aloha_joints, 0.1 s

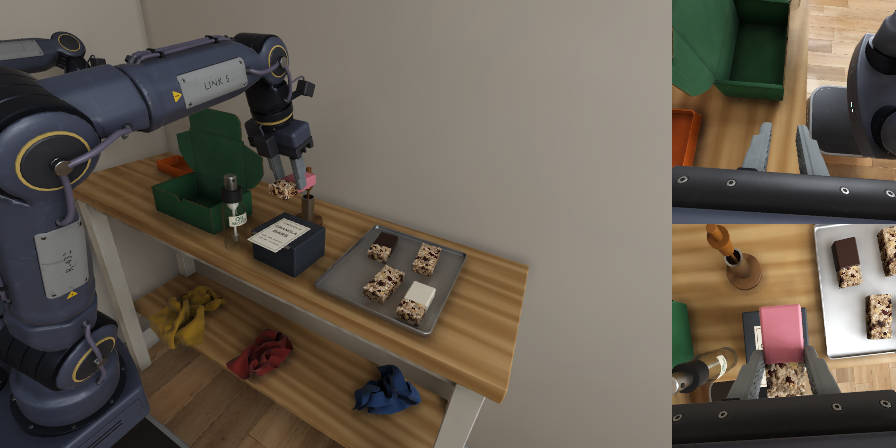R joints -13 2 -10 79 -20 82 1, 449 -324 199, 31 -1 -95, -3 -100 0, 42. L joints 32 11 36 76 8 94 -86, 429 216 187, 0 -57 -82, -100 0 0, 26. Torso joints 350. Base. Camera -54 -710 460, 76 42 -49, 51 -86 6
[0.567, 0.199, 0.635, 1.324, 0.142, 1.637, -1.506, 0.24, -0.221, 0.033, -0.183, 1.374, -0.358, 1.424, 0.014, 0.39, 0.350, 0.000, 0.000, 0.000]

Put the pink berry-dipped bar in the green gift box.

[0.568, 0.199, 0.635, 1.325, 0.143, 1.636, -1.507, 0.24, -0.309, 0.060, -0.106, 1.335, -0.391, 1.495, 0.155, 0.37, 0.350, 0.000, 0.000, 0.000]
